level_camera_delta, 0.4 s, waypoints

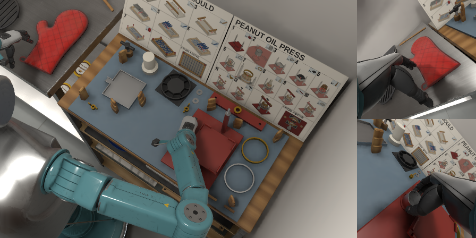R 21 1327 490, 0 100 2, 32 -2 95, 42, tips 15 16 125, 21 74 125, 4 73 125. L -585 1265 787, 0 100 0, -42 0 -91, 96, tips 15 12 123, 21 -106 124, 4 -106 125. Base. Camera 1387, -1 92 38, 100 1 0

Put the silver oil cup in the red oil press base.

R500488500500500500512t500494500i500509500m500510500 L500500500t500500500m500500500 B500500500
